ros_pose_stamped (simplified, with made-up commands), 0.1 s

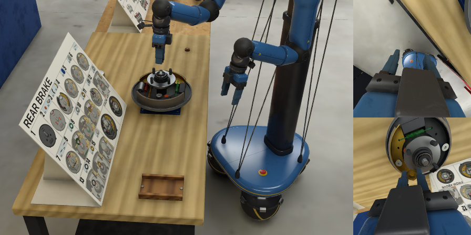R 604 4 1053, 8 3 -100, 60 80 7, 26. L 402 244 949, 21 2 -98, 9 -100 0, 65. Base. Camera 1225 1487 2038, -33 -70 -63, -90 43 -1
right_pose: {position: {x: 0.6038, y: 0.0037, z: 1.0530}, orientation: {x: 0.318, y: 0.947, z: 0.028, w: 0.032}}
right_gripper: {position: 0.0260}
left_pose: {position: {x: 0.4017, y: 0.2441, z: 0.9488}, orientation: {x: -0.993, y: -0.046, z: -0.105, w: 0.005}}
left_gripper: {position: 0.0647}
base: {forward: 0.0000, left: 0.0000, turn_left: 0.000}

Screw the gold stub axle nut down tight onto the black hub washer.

right_pose: {position: {x: 0.6158, y: 0.0360, z: 1.0554}, orientation: {x: 0.271, y: 0.963, z: 0.004, w: 0.004}}
right_gripper: {position: 0.0000}
left_pose: {position: {x: 0.4014, y: 0.2440, z: 0.9487}, orientation: {x: -0.993, y: -0.046, z: -0.105, w: 0.004}}
base: {forward: 0.0000, left: 0.0001, turn_left: 0.000}
